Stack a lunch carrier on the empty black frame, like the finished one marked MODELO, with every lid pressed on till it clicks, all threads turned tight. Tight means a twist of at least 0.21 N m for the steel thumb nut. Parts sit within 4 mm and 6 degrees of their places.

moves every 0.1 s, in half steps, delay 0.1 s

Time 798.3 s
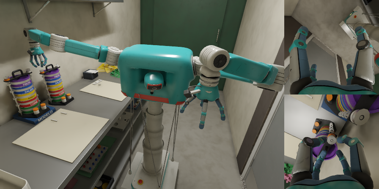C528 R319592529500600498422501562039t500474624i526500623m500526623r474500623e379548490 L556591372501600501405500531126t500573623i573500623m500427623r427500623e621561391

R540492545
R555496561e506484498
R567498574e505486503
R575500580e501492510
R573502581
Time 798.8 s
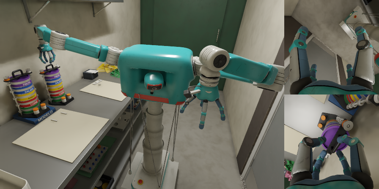C528 R333591543500600497422501562040t500474624i526500623m500527623r474500623e380545491 L556591372501600501405500531126t500573623i573500623m500427623r427500623e621561391

R573510581
R573518579500498500500
R569530574502488499500
R563544569502474499500
R558556565502466499500
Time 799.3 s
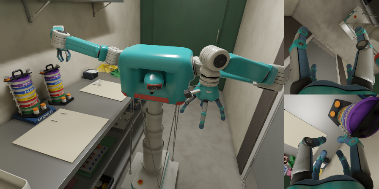C528 R354598566500600497416501554040t500474624i526500623m500527623r474500623e379545499 L556591372501600501405500531126t500573623i573500623m500427623r427500623e621561391

R555566561502464499500
R552572560502464499500
R552574558502462499500
R551574556501462502500
R551576556501464502500
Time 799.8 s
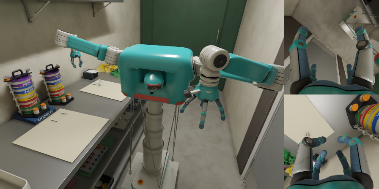C528 R367616580501600498403501525040t500474624i526500623m500527623r474500623e379547513 L556591372501600501405500531126t500573623i573500623m500427623r427500623e621561391

R549576557502464499500
R551576556502462499500
R551574556502462499500
R551574556502462501500
R551576556502464501500
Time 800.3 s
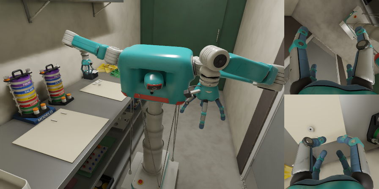C528 R382638595501600499400501490040t500474624i526500623m500527623r474500623e384552533 L556591372501600501405500531126t500573623i573500623m500427623r427500623e621561391

R551574554502464499500
R546568551502466499500
R540560545502470501500
R530544533501478502500
R521528521500486500500
